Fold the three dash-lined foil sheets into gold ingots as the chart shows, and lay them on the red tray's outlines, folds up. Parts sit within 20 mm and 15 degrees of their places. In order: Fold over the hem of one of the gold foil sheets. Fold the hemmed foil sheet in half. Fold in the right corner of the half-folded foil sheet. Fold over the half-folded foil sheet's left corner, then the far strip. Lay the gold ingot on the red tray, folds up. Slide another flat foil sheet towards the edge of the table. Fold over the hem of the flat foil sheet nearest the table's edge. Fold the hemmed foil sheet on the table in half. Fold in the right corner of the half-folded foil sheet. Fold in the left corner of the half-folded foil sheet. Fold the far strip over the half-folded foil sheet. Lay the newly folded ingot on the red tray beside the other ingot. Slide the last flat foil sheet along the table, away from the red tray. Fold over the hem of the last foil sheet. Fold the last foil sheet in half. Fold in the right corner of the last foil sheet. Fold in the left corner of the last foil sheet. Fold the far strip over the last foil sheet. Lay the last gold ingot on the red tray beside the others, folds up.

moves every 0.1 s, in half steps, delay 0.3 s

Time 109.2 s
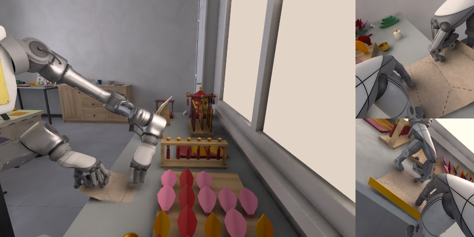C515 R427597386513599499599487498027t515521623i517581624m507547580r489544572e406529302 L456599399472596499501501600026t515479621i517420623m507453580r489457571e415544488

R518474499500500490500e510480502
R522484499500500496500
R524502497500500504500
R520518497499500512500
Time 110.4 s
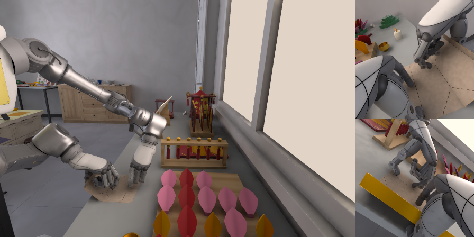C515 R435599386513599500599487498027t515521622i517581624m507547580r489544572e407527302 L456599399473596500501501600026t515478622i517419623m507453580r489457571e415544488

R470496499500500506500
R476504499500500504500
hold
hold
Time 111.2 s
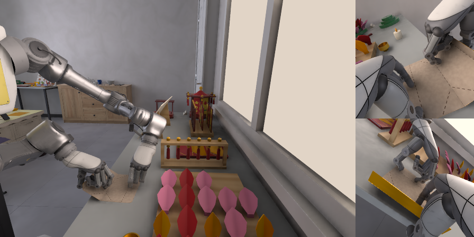C515 R428598386507600499600493498027t515521622i517581624m507547580r489544572e407528301 L456599399473596500501501600026t515478622i517420623m507453580r489457571e415544488

R508498508500504494500 L528506501500506500500t500500499
R504508508500504494500 L516510501
R502512504 L504506498
R508508498
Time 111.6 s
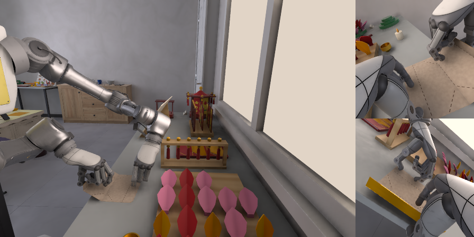C515 R430595387510599499599490496027t515521622i517581624m507547580r489544572e407527303 L461598399472596500504501600026t515479623i517420623m507453580r489457571e419542485

R516502497500500498500
R514490499500500496500
R508482498500500492500
R506476498500500490500e508486502 Li500499501
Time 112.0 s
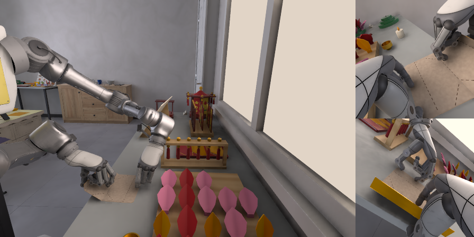C515 R431597388512599499599488495027t515521622i517581624m507547580r489544572e407529304 L463599399473596501505501600026t515479622i517420623m507453580r489457571e419542484

R510472498498500490500 Lt500501501
R516470499498500490500
R520476499500500492500
R522492497500500500500 L496504500
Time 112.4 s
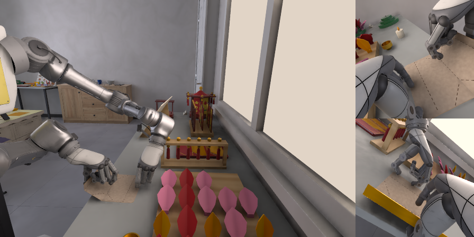C515 R434593388518598499598482495027t515521622i517581624m507547580r489544572e408526304 L463599399473596501505501600026t515479622i517420623m507453580r489457571e419542484

R522510497502500508500 Lt500501502
R516526497501500514500 Li499498501
R510534498501500514500e498504500
R506534498e498506504
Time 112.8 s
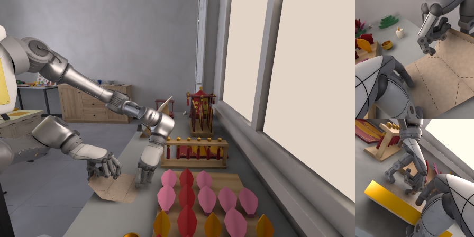C515 R438590387521598499598479495027t515521622i517581624m507547580r489544572e409524304 L463599399473596501505501600026t515479622i517420623m507453580r489457571e419542484

R504528498
R500516500500500500500
R496502500 Li500498500
R484490499500500504500
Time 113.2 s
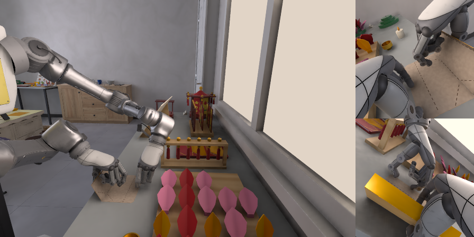C515 R441598387512599499599488495027t515521622i517581624m507547580r489544572e408526304 L463599399473596501505500600025t515478622i517420624m507453580r489457571e419542484

R474484499502500506500t500499500 Lt500502501
R470490501502500506500
R472502501500500506500
R482504501 Li499500500
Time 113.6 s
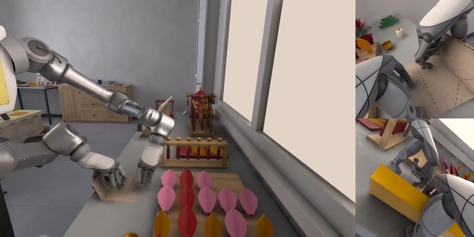C515 R439598387510599499599490495027t515522622i517581624m507547580r489544572e408526303 L463599399473596501505500600026t515478622i517419624m507453580r489457571e419542484

hold
hold
hold
L490494502t500502501i500501500
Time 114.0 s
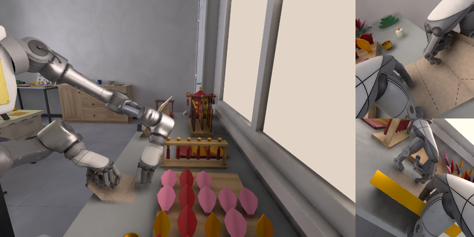C515 R435598388507600499600493495027t515521622i517581624m507547580r489544572e408527303 L463599399473596501505500600026t515479622i516419624m507453580r489457571e419542484

L480484501
L466486501498498500500t500501500
L456494500t500499499
L464504502
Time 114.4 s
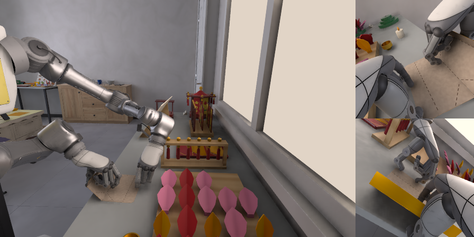C515 R435598388507600499600493495027t515521622i517581624m507547580r489544572e408527303 L462599399473596501506500600027t515479623i516419624m507453580r489457571e419542485

R496498498 L478512501
R492498494500500502500 L490512498
R484496489500500504500e502492490 L494508498
R475494485502500506500e501492484
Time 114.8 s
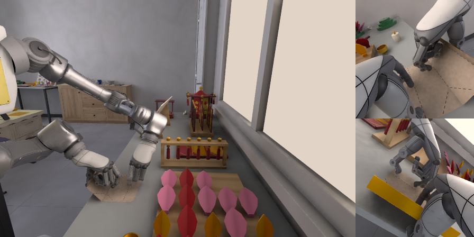C515 R435597388507600499600493495027t515521622i517581624m507547580r489544572e408527303 L455598399473596500505501600027t515479622i517420624m507453580r489457571e415543489

R467496481502500508500 L496504500
R463500478500500510500
R463504476500500510500
R473508479500500508500 Lt500499501
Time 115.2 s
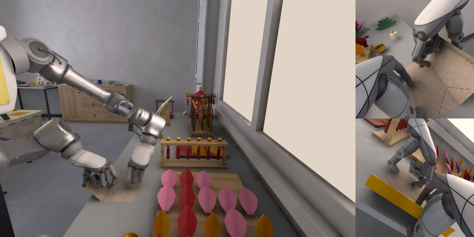C515 R431597385504600500600496495027t515521622i517581624m507547580r489544572e407526300 L454599399473596500505501600027t515479622i517420623m507453580r489457571e414543489

R483512483500500506500 L494502500
R490508490 L484492505500500494500
L470482511501500488500
L448480510499500482500
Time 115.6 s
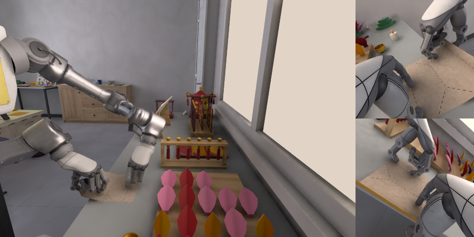C515 R424598381498600500600502495027t515521622i517581624m507547580r489544572e405528296 L454599399473596500505501600027t515479622i517420623m507453580r489457571e414543489

L432488509499500478500
Ri500499500 L424496507499500476500
L428502505499500476500
L448510504499500482500
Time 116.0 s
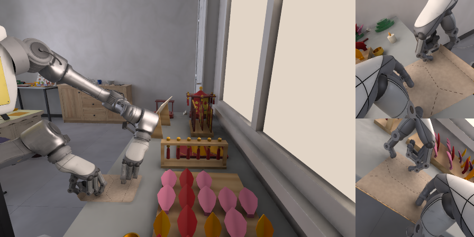C515 R424599380497600500600503495027t515521622i517581623m507547580r489544572e405528295 L447597401483599500505501600026t515478622i517420624m507453580r489457571e406543498

L470516503499500488500
Ri500500501 L488514499498500494500
L496510498
R498500500
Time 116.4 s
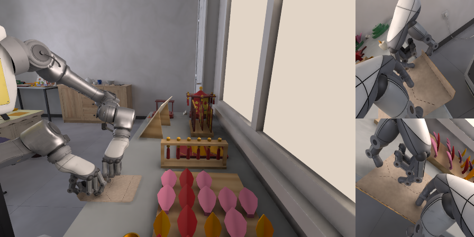C515 R423599380497600500600503495027t515521622i517580623m507547580r489544572e405528295 L436597403497600500504501600026t515478622i517420624m507453580r489457571e397545503

hold
hold
R500496500501498488500i500501500
R502490498499496478500e502498504
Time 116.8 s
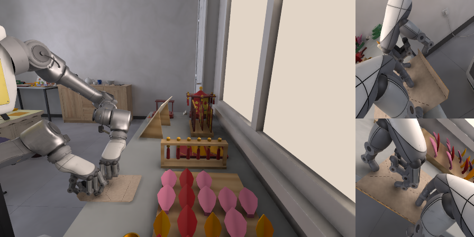C515 R423599380497600500600503495027t515521622i517580624m507547580r489544572e405528295 L434599402500600499504501600026t515479622i517420623m507453580r489457571e395546503

R508488498499496480500 L498504500
R514488499501498488500
R516490499500500492500
R518492497500500494500
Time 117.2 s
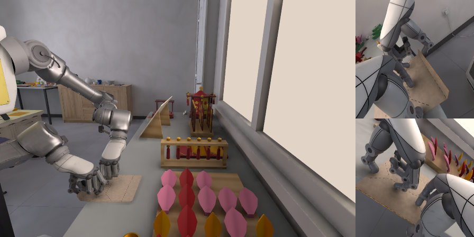C515 R425598380507600499600493496027t515521622i517580624m507547580r489544572e405528296 L434599402500600499504501600026t515479622i517420623m507453580r489457571e395546503

R520498499
R518504499
R514510499t500501500 Li500499501
R508516498 Lt500500501
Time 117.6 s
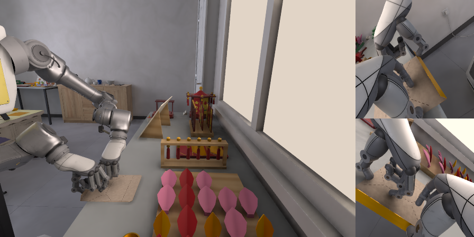C515 R429596380512599499599488497027t515521622i517580624m507547580r489544572e406527296 L434599403500600499504501600026t515479622i517420623m507453580r489457571e395546503

hold
R496500498
R486492499500500502500e504492500
R474486501500500506500e506490500
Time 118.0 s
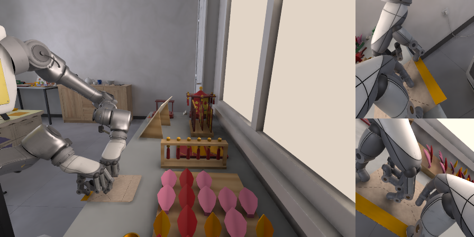C515 R432599380512599499599488497027t515521622i517580624m507547580r489544572e405528296 L434599402500600499504501600026t515479622i517420623m507453580r489457571e394546503

R470490509
R471500513
R482502511
R492500504
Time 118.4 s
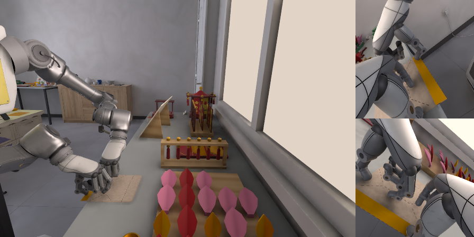C515 R429597380510600499599490497026t515522622i517580624m507547580r489544572e406527296 L434599402500600499504501600026t515479622i517420624m507453580r489457571e394546503

hold
Lt500501500
L500502500i500498500
L510492498502500506500
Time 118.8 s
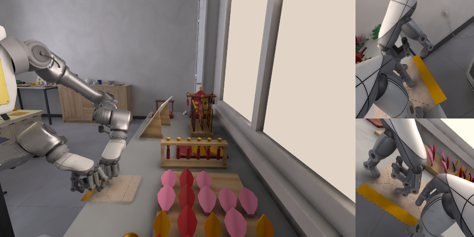C515 R425597382509600499600491497026t515522622i517580624m507547580r489544572e406529298 L434599403500600499504501600026t515479622i517420624m507453580r489457571e395546503

L522480495501500514500
L544480490501500518500i499500500
R498498500 L561488489501498522500i500501500
R498500506500500502500 L567496487501498524500
R497500512 L563502487501498524500t500499500i500501500
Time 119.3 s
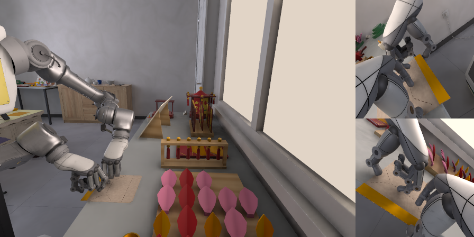C515 R425597382509600499600491497026t515522622i517580624m507547580r489544572e406529298 L437597402493600499504501600027t515479622i517418624m507453580r489457571e401543501

R497498516 L548510490501498518500
R499498518500500502500 L528514495501498512500
R497498516 L510512498
R497498512e504496510 L500508500
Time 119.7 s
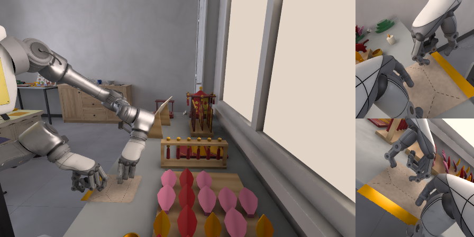C515 R425598384508600499600492497026t515522622i517580624m507547580r489544572e406529299 L449597400478598500503501600027t515479622i517419624m507453580r489457571e411542494

Re504494504 L496504500500500500500
hold
Lt500501501
hold
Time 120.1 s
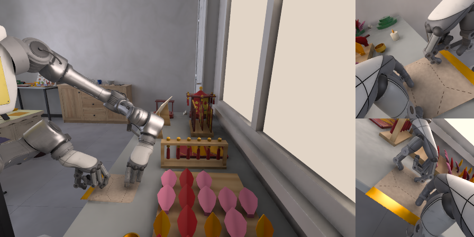C515 R425597387507600499600493497026t515522622i517580624m507547580r489544572e407529303 L453599399473596500502501600026t515478622i517419623m507453580r489457571e414542490

hold
R502504500
R506508500
R510506498
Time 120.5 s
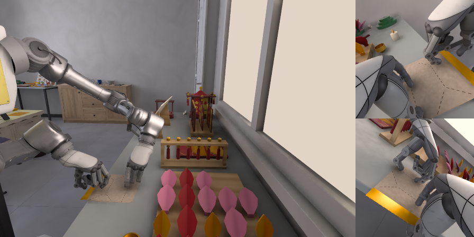C515 R425598387507600499600493497026t515522622i517580624m507547580r489544572e407529303 L453599399472596500502501600026t515479622i517420623m507453580r489457571e414542490

R514500499
R512492499502500496500
R506486498500500492500
R502480498501500488500 L496504500
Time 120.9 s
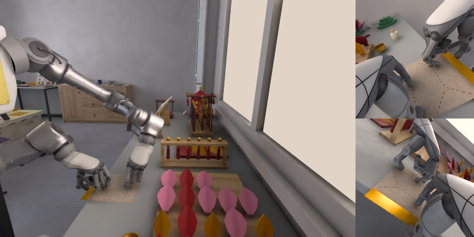C515 R428599387507600499600493497027t515521622i517580624m507547580r489544572e407529303 L453599399472596500502501600026t515479622i517420623m507453580r489457571e414542490

R502474500501500486500
R502472500501500486500e508488506
R504472500499502486500t501503500
R508472500499500484500 Lt500501502
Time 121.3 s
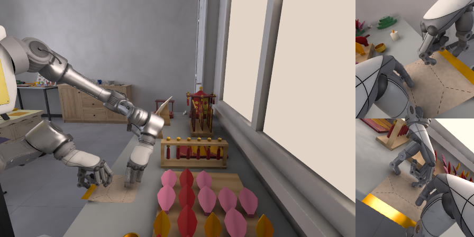C515 R429595387515599500599485497029t514519623i517580624m507547580r489544572e407528302 L453599399472596500502501600026t515479622i517420623m507453580r489457571e414542490

R506474498499500486500t501504499
R492486498
R476500501500500496500
R478504501t500500501
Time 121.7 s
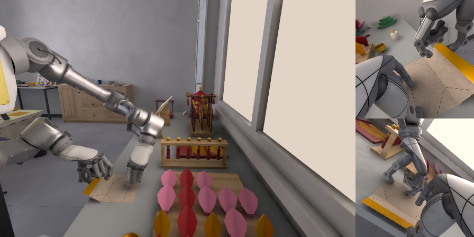C515 R431589387525597499597475497028t515520622i517580624m507547580r489544572e408526304 L453599399472596500502501600026t515478622i517420623m507453580r489457571e414542490

Rt500499501
Lt500502501
Rt500499500
R498502496500500502500
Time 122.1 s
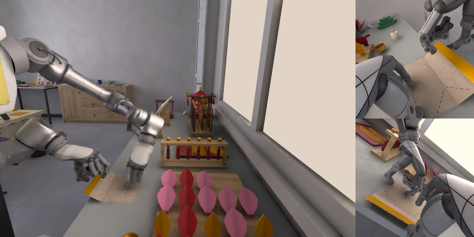C515 R428589387526596499596474497026t515522622i517580624m507547580r489544572e407528304 L453599399472596500502500600026t515478622i517420623m507453580r489457571e414542490

R497520482500498506500e499494482
R499536470500496510500e493496466
R515530465501496512500e496488462
R533512467502500510500e500478464
R543484480500500506500e507468474
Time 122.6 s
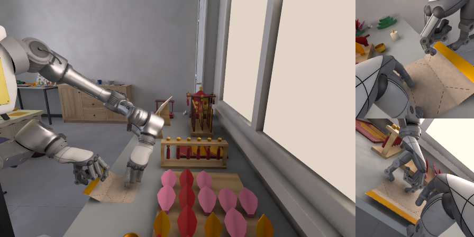C515 R428593385523597499597476498027t515521622i517580624m507547580r489544572e407528303 L453599399472596500502501600026t515478622i517420623m507453580r489457571e414542490

R544462490e513460483
R550458494500500498500e514460489
R558468496500500496500e512466495
R560486499500500494500e508480500
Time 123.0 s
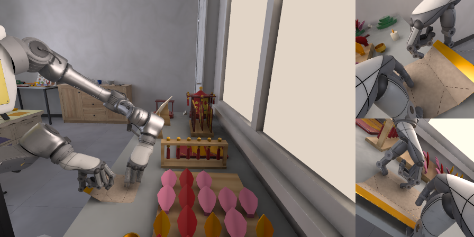C515 R436592380517598499598483499027t515521622i517580624m507547580r489544572e408522295 L453599399472596500502501600026t515479622i517420623m507453580r489457571e414542490

R554502498500500494500e504492502
R540510498500500494500
R528514499
R518516499502500496500 Lt499502501
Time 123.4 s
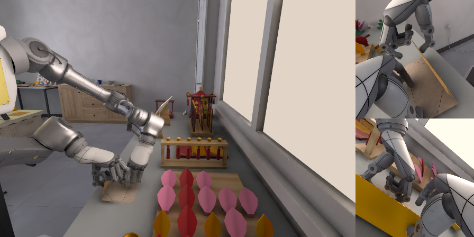C515 R448589379520598499598480499027t515521622i517580624m507547580r489544572e410517295 L453599399472596500502501600026t515479622i517420623m507453580r489457571e414542490

R512512499 L498504500
R506506498500500496500 L506496502500498500500
R502502500500500496500 L516484503500498498500
R502508500500500496500 L512472503500498494500
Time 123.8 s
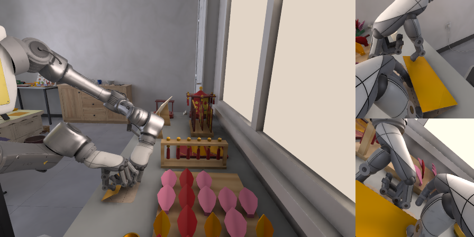C515 R453592379522597500597478499027t515521622i517580624m507547580r489544572e410518296 L453599399472596500502501600026t515479622i517420623m507453580r489457571e414542490

R504514498500500496500 L496466500501500488500t500499499
R504520498500500496500e498510508 L472472499501500480500
R504522498 L452486500499500474500
R500514500 L442508502499500472500t500499500
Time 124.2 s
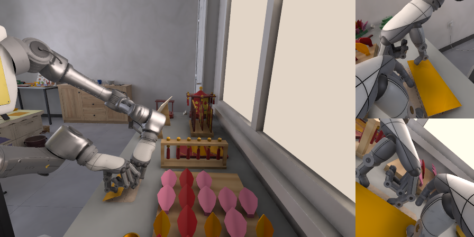C515 R455594379525597499597475499027t515521622i517580624m507547580r489544572e409521297 L456595400476597500501500600028t515480623i517420623m507453580r489457571e415540492

L442524500499500474500
R496500498 L458528498499500482500
R496498496 L476526497500500490500
R486490491500500508500t500499500 L490518498500500496500
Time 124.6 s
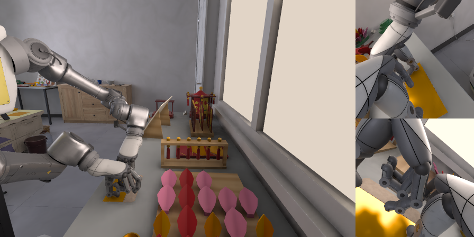C515 R456597379526597499597474499026t515522622i517580624m507547580r489544572e409522298 L447595400493600500501500600026t515479622i517420623m507453580r489457571e408541498

R473484485499500516500 L496508498
R451490482499494520500e499478470
R439500483501490522500e495484468
R448508490499490518500e497488478
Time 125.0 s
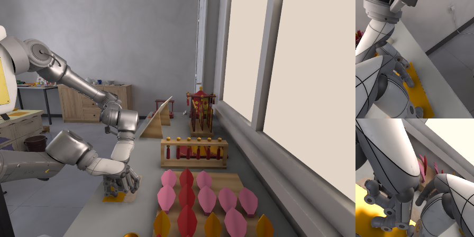C515 R453596378520598499598480499027t515521622i517580624m507547580r489544572e409520295 L443599400500600499501501600026t515479622i517420623m507453580r489457571e401545500

R464510496499492512500e498496492
R482506499 Li500499501
hold
hold
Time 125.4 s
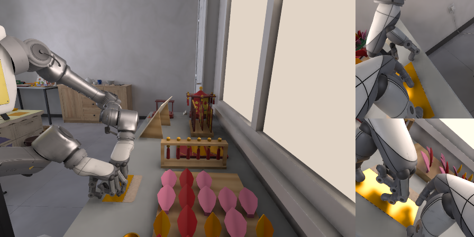C515 R442597376508600500600492505027t515521622i517580624m507547580r489544572e408518291 L443599400500600499501501600026t515479622i517420623m507453580r489457571e401545500

hold
R506506500500500502500 Li500498501
R512512501500500504500
R516510499
R518502497
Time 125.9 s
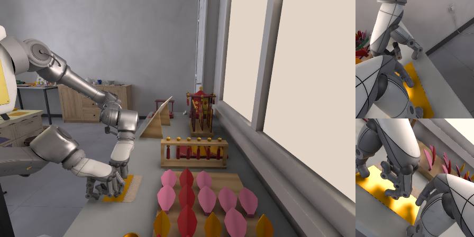C515 R442598376507600500600493506027t515521622i517580624m507547580r489544572e408518291 L443599400500600499501501600026t515479622i517420623m507453580r489457571e401545500

R516498499t500501500 Li499498502
R508494498500500496500
R504490498500500492500
R498490498500500490500t501504500
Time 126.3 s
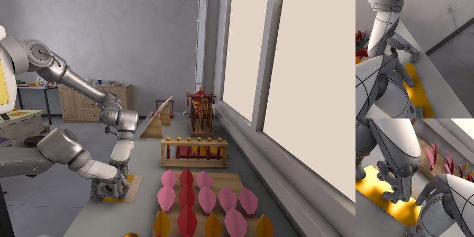C515 R445599376505600500600495506029t514519622i517580624m507547580r489544572e408518291 L443599400500600499501501600026t515479622i517420623m507453580r489457571e401545500

R486494499500500496500e500500500
R476500499t501504500
R480500499500500502500t500501500 Lt500501500
Rt500499500
